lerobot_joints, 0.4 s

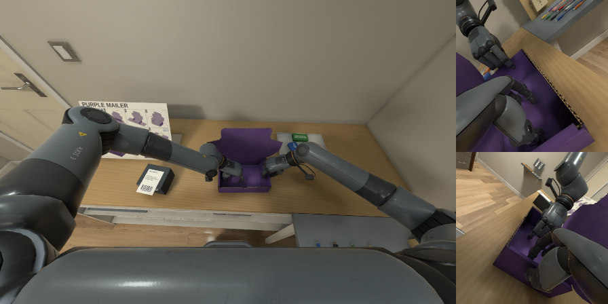R joints 15 59 -39 106 95 -55 -66, 442 -188 58, 1 11 -99, 5 99 11, 0, tips 17 37 121, 25 62 123, 6 45 64, -14 42 57. L joints 73 36 -113 98 82 -12 -16, 442 -26 19, 0 0 -100, 0 100 0, 31, tips 17 -14 124, 26 -79 125, 6 -44 75, -13 -40 66. Torso joints 767. Base. Head 0 55. Camera 117 1 711, 58 0 -82, 0 -100 0
{"right_j1.pos": 15.2, "right_j2.pos": 59.2, "right_j3.pos": -39.5, "right_j4.pos": 105.8, "right_j5.pos": 94.7, "right_j6.pos": -54.6, "right_j7.pos": -65.8, "right_grip.pos": 0, "right_thumb_x.pos": 16.5, "right_thumb_y.pos": 36.9, "right_thumb_z.pos": 120.8, "right_index_x.pos": 24.9, "right_index_y.pos": 61.6, "right_index_z.pos": 122.9, "right_middle_x.pos": 5.6, "right_middle_y.pos": 45.1, "right_middle_z.pos": 63.6, "right_ring_x.pos": -13.5, "right_ring_y.pos": 42.4, "right_ring_z.pos": 56.7, "left_j1.pos": 73.3, "left_j2.pos": 36.1, "left_j3.pos": -112.7, "left_j4.pos": 97.8, "left_j5.pos": 82.5, "left_j6.pos": -11.6, "left_j7.pos": -15.7, "left_grip.pos": 32, "left_thumb_x.pos": 16.6, "left_thumb_y.pos": -13.5, "left_thumb_z.pos": 124.0, "left_index_x.pos": 26.4, "left_index_y.pos": -78.7, "left_index_z.pos": 125.1, "left_middle_x.pos": 5.6, "left_middle_y.pos": -43.7, "left_middle_z.pos": 74.7, "left_ring_x.pos": -13.1, "left_ring_y.pos": -39.9, "left_ring_z.pos": 66.5, "t1.pos": 766.6, "forward.pos": 0.0, "left.pos": 0.0, "turn_left.pos": 0.0, "pan.pos": 0.1, "tilt.pos": 54.9}

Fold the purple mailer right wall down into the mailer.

{"right_j1.pos": 10.8, "right_j2.pos": 53.9, "right_j3.pos": -31.3, "right_j4.pos": 94.7, "right_j5.pos": 112.2, "right_j6.pos": -59.9, "right_j7.pos": -85.9, "right_grip.pos": 0, "right_thumb_x.pos": 20.6, "right_thumb_y.pos": 58.5, "right_thumb_z.pos": 111.2, "right_index_x.pos": 22.9, "right_index_y.pos": 38.6, "right_index_z.pos": 111.9, "right_middle_x.pos": 5.6, "right_middle_y.pos": 45.2, "right_middle_z.pos": 63.6, "right_ring_x.pos": -13.3, "right_ring_y.pos": 41.7, "right_ring_z.pos": 57.1, "left_j1.pos": 72.5, "left_j2.pos": 35.2, "left_j3.pos": -113.0, "left_j4.pos": 96.1, "left_j5.pos": 85.6, "left_j6.pos": -11.0, "left_j7.pos": -19.0, "left_grip.pos": 33, "left_thumb_x.pos": 17.5, "left_thumb_y.pos": -14.6, "left_thumb_z.pos": 123.7, "left_index_x.pos": 26.5, "left_index_y.pos": -80.8, "left_index_z.pos": 125.3, "left_middle_x.pos": 5.6, "left_middle_y.pos": -43.7, "left_middle_z.pos": 74.9, "left_ring_x.pos": -13.1, "left_ring_y.pos": -39.9, "left_ring_z.pos": 66.6, "t1.pos": 765.4, "forward.pos": 0.0, "left.pos": 0.0, "turn_left.pos": 0.0, "pan.pos": 0.1, "tilt.pos": 54.9}
